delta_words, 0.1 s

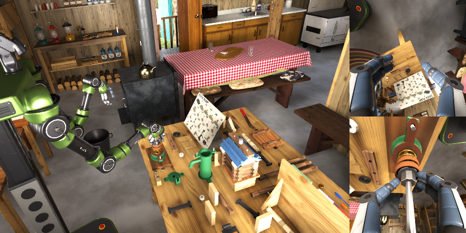R -196 1033 1327, -21 92 32, -84 0 -55, 35, tips 0 -26 145, 12 27 147, -12 26 147. L -518 816 1562, 24 96 16, 19 -21 96, 62, tips 0 40 145, 12 -39 146, -12 -39 147. Base. Camera 1190, -4 54 84, 100 7 0

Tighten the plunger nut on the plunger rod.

R right 1 down 1 cw 5 close 6t500504500i500500500m500495500 L right 0 open 1t500500500i500500500m500500500 B500500500
